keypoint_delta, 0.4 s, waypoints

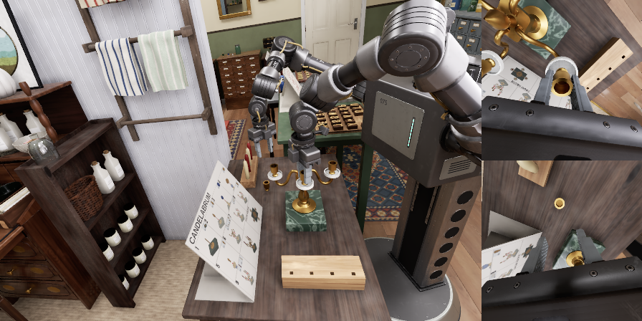R 19 557 975, 2 100 0, 85 -2 52, 49. L 129 500 682, 1 100 3, 31 3 -95, 28. Base. Camera 780, -8 51 85, 99 15 0

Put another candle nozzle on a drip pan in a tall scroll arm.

R500500500 L501500500503501491496500510
